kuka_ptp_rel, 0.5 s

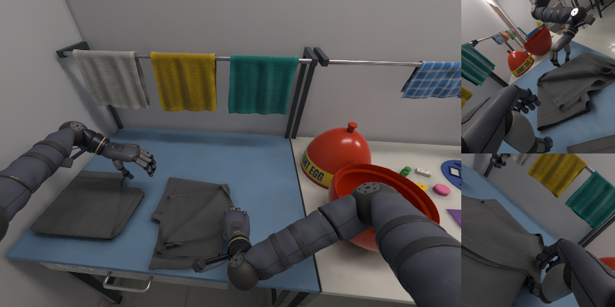R joints 68 16 -121 112 -6 -91 117, 459 4 803, 43 4 -90, 90 9 43, 26, tips 16 28 124, 21 67 125, 4 71 125, -12 68 121, -27 70 110. L joints 63 45 -59 50 119 -86 -91, 593 311 907, 1 -24 -97, -2 97 -24, 61, tips 15 -9 124, 21 -85 125, 4 -85 125, -13 -85 121, -27 -88 109. Torso joints 699. Base. Head 0 42. Camera 133 0 1417, 74 0 -67, 0 -100 0

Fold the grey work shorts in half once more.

R: PTP_REL {A1 -1.42, A2 -0.70, A3 -2.24, A4 -2.47, A5 -6.64, A6 -1.83, A7 1.99}
R: GRIP(0.0)
R: SET_thumb({thumb_x 1.9, thumb_y 22.8, thumb_z -9.9})
R: SET_index({index_x -0.7, index_y -15.6, index_z -4.2})
R: SET_middle({middle_x 0.0, middle_y -11.0, middle_z -1.6})
R: SET_ring({ring_x 0.0, ring_y -5.9, ring_z 0.0})
R: SET_little({little_x -0.1, little_y -6.3, little_z -0.7})
L: PTP_REL {A1 -0.05, A2 0.00, A3 0.00, A4 0.00, A5 0.00, A6 0.04, A7 -0.04}
L: GRIP(61.1)
